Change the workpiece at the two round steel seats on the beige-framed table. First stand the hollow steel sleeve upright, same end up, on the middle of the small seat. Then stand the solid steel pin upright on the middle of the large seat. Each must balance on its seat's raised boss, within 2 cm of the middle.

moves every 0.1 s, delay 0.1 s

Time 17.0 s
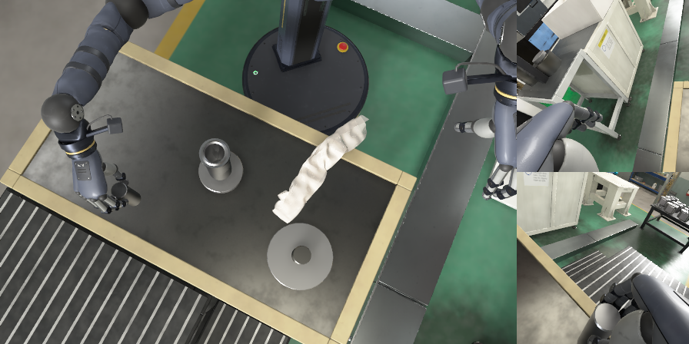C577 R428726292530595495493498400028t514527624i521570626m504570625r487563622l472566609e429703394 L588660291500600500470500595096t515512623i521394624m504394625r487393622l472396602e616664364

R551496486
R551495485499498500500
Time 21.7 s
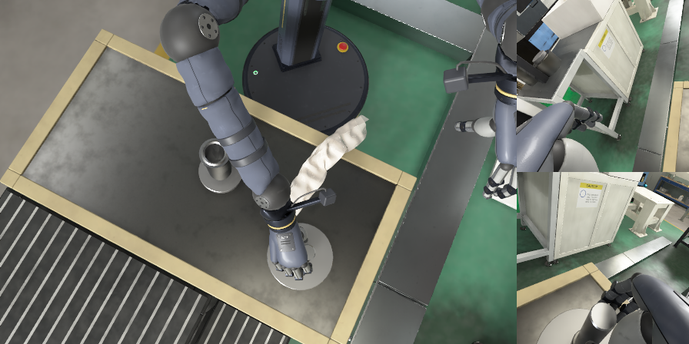C577 R527735259531595499505497400049t516516625i521579626m504580626r487575622l472580610e474647341 L589660292500600500470500595096t515512623i521394624m504394625r487393622l472396602e616665364

R501468501r500516499
R500460505r500511499
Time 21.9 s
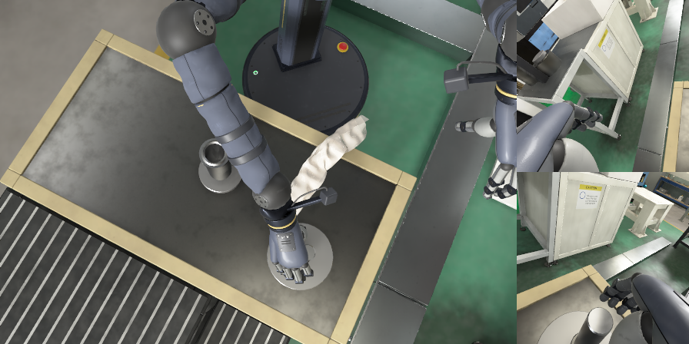C577 R527730259531595498505497400077t515502625i521594626m504594626r487589623l471594607e472646342 L589660292500600500470500595096t515512623i521394624m504394625r487393622l472396602e616665364

R499457510t500498500
R497461518
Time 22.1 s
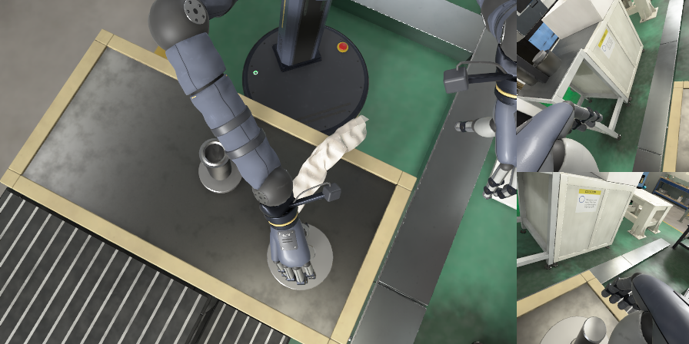C577 R527719260531595498505497400089t515495625i521599625m504599626r487598622l472599605e467641347 L589660292500600500470500595096t515512623i521394624m504394625r487393622l472396602e616664364

R496468525
R497478522
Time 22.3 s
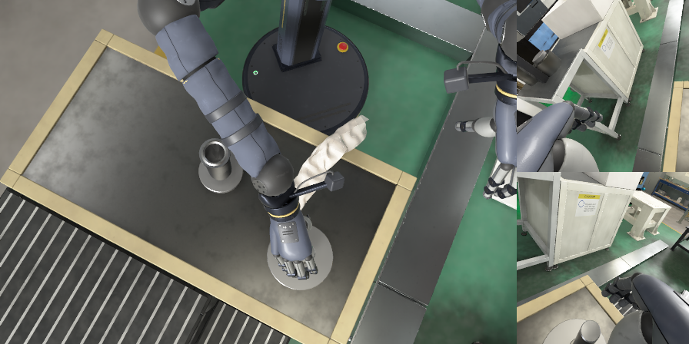C577 R526713263531595498505497400089t515495625i521599625m504599626r487600622l472599605e466639349 L589660292500600500470500595096t515512623i521394624m504394625r487393622l472396602e616664364

R498487514
R499495506
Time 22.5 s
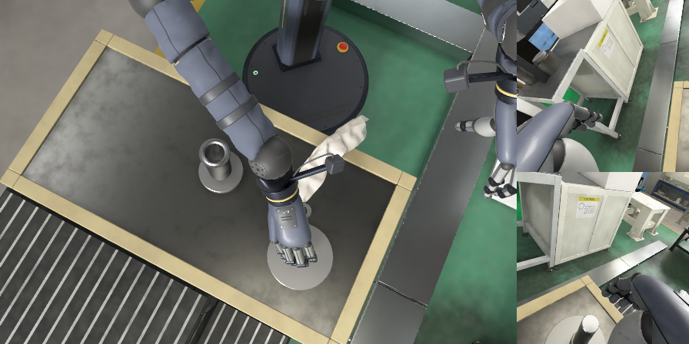C577 R526707268531595498505496400089t515495625i521599625m504599626r487600622l472599605e462635353 L589659292500600500470500595096t515512623i521394624m504394625r487393622l472396602e616664364

Re501497502
hold
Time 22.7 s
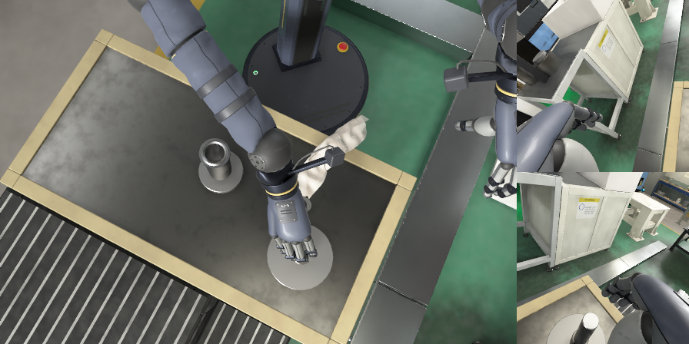C577 R525706270531595498505497400089t515495625i521599625m504599626r487600622l472599605e461635355 L589659292500600500470500595096t515512623i521394624m504394625r487393622l472396602e616664364

hold
hold
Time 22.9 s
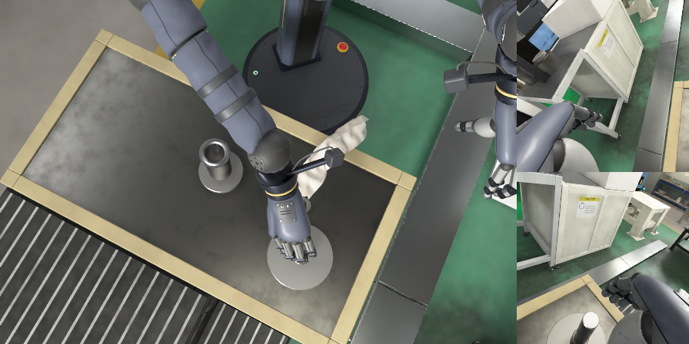C577 R525706270531595499505497400089t515495625i521599625m504599626r487600622l472599605e462634355 L589660292500600500470500595096t515512623i521394624m504394625r487393622l472396602e616665364

hold
R500501500
hold
